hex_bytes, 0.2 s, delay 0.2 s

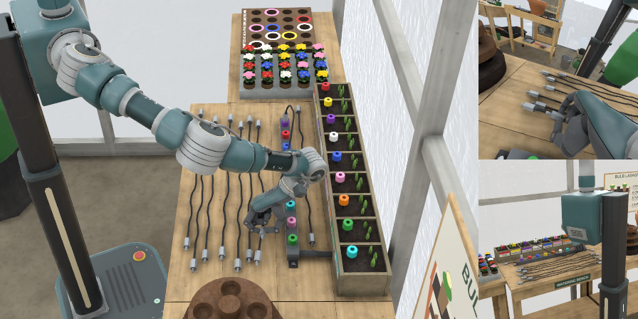R 29 1161 996, -5 93 -36, -99 0 15, 0, tips 19 38 103, 19 63 107, 7 43 68, -10 40 61, -21 41 55. Base. Camera 1192, -2 67 74, 100 3 0

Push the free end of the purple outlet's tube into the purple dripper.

8028017EF800800800FFF80381A7F48077F17FE8008007F48018077F37FC8007EF800800800
